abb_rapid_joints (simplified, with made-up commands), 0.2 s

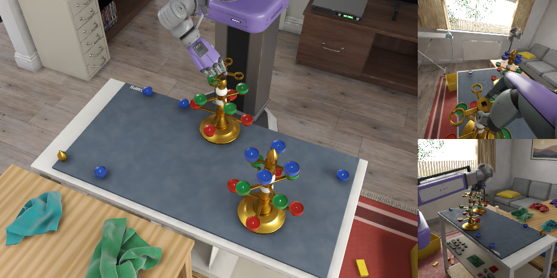R joints -13 98 65 44 -90 -34, 526 260 302, -43 23 -87, 49 87 -1, 10, tips 16 23 122, 15 64 123, 7 33 70, -8 29 64, -17 31 56. Torso joints 686. Base. Camera 1427 774 1163, -56 -35 -76, -53 85 0
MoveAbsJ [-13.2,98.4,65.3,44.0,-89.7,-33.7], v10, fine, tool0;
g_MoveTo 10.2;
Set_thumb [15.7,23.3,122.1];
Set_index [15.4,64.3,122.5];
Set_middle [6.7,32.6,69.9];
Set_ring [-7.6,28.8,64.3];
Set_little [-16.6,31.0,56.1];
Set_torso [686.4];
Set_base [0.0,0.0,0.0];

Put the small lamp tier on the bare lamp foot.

MoveAbsJ [-13.1,96.6,62.4,44.0,-88.4,-34.9], v80, fine, tool0;
g_MoveTo 0.0;
Set_thumb [17.4,42.2,116.6];
Set_index [17.7,48.5,118.6];
Set_middle [6.6,32.2,70.3];
Set_ring [-7.9,28.7,63.6];
Set_little [-16.8,31.2,57.0];
Set_base [-0.1,0.0,0.0];
